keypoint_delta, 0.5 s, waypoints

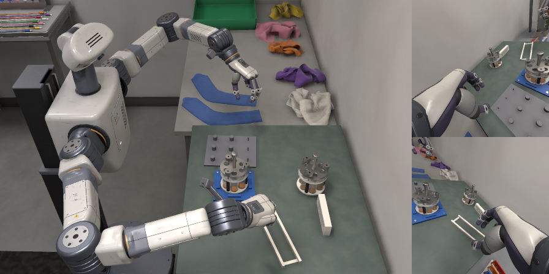R 93 887 704, 1 95 31, 84 -18 51, 38, tips 14 20 125, 24 73 125, 6 73 125, -10 40 66, -22 39 60. L 108 872 1238, 1 96 -27, -87 14 48, 42, tips 15 -19 124, 24 -76 126, 6 -75 126, -10 -40 66, -22 -39 60. Camera 1069, -3 65 76, 100 4 0

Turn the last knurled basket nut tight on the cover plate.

R500501501499499499499500500t500500500i500500500m500501500r500500500l501501499 L512517530497501500495495484t501500501i500500500m500500500r500500500l500500500
